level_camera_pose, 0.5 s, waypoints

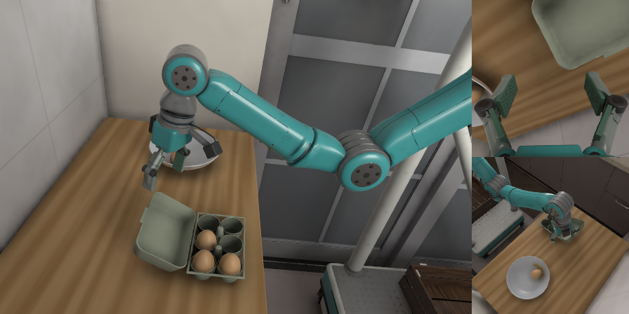R -99 417 527, -15 99 -2, -47 -10 -88, 83. Camera 528, 7 55 83, 99 -12 0
R475604382485599498453490412083

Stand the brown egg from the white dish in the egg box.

R474607405483595525405492469053
